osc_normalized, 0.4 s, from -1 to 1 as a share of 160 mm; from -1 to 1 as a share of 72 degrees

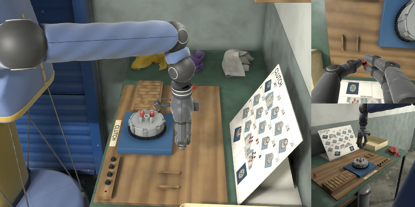R 818 -245 926, 2 -1 -100, -19 98 -1, 4, tips 0 -14 175, 15 11 177, -15 12 178. Base. Camera 1049 -1318 1805, -23 80 -56, 96 26 -3

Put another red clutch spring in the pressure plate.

[-0.488, 0.433, 0.154, 0.000, 0.000, 0.000, 1.00, 0.000, 0.006, -0.006, 0.000, -0.006, -0.006, 0.000, -0.006, -0.006, 0.000, 0.000, 0.000]
